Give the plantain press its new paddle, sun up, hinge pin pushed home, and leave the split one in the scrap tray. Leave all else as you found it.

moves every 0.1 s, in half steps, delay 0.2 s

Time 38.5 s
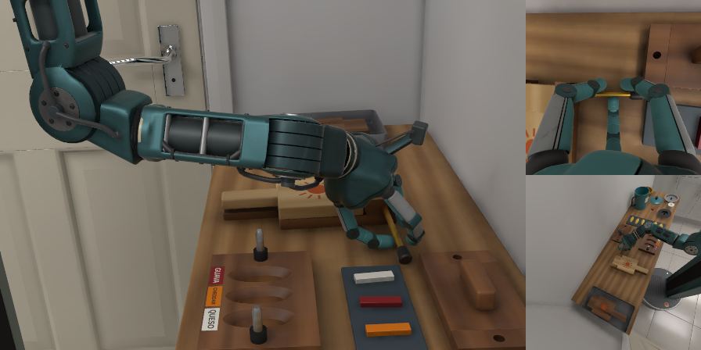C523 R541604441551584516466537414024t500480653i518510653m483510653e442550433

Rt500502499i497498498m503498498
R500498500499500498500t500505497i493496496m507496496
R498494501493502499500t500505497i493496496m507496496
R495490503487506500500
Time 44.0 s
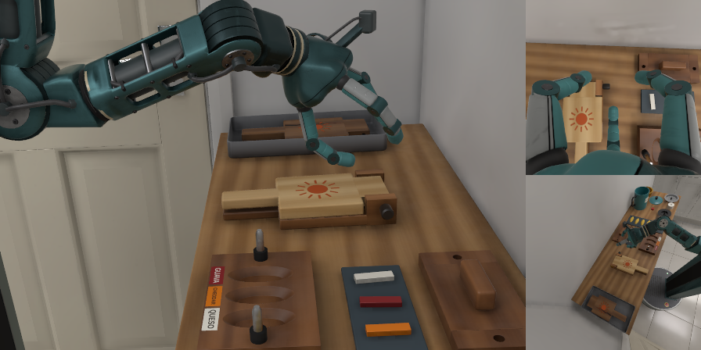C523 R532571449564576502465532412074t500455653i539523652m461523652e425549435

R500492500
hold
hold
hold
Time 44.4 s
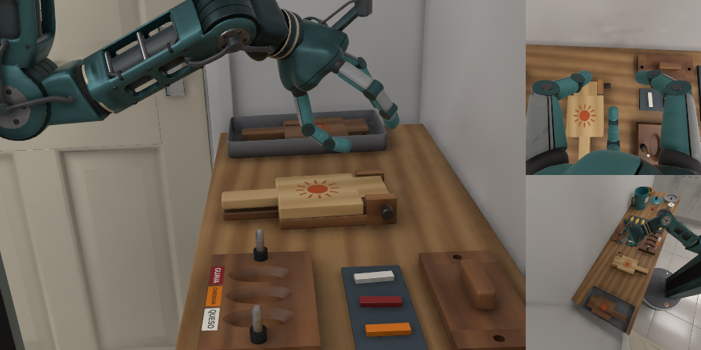C523 R531567450564576502465532412074t500455653i539523652m461523652e425549435

hold
hold
hold
hold
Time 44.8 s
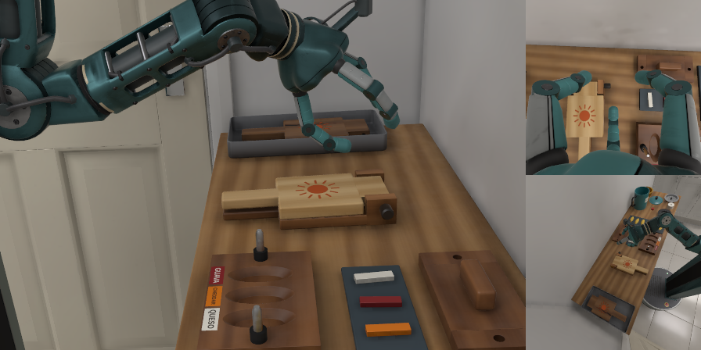C523 R531567450564576503465532412074t500455653i539523652m461523652e425549435

hold
hold
hold
hold
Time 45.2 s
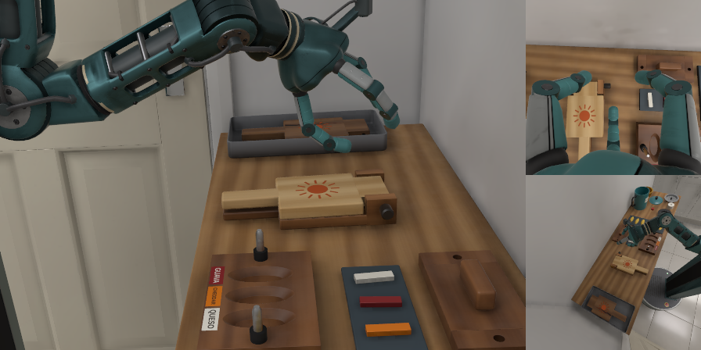C523 R531567450564576503465532412074t500455653i539523652m461523652e425549435

done
